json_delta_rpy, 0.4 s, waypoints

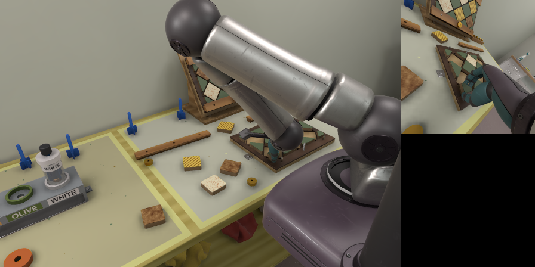R 388 -132 37, 16 -15 -98, 68 -70 22, 18, tips 15 31 124, 23 63 125, 6 63 125, -10 43 56, -22 42 51. Base. Camera -134 464 610, 72 -45 -53, -55 -83 -4

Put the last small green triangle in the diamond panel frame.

{"arm": {"position": {"x": 0.1, "y": 0.5, "z": -5.3}, "rotation": {"roll": 6.0, "pitch": 6.3, "yaw": 0.3}, "grip": 0.02, "thumb": {"thumb_x": -0.1, "thumb_y": 11.6, "thumb_z": -3.0}, "index": {"index_x": -0.1, "index_y": -4.5, "index_z": -0.5}, "middle": {"middle_x": 0.2, "middle_y": -6.6, "middle_z": -2.2}, "ring": {"ring_x": -0.1, "ring_y": 0.3, "ring_z": -0.1}, "little": {"little_x": 0.4, "little_y": 0.0, "little_z": -0.1}}, "base": {"forward": 0.0, "left": -0.2, "turn_left": 0.0}}
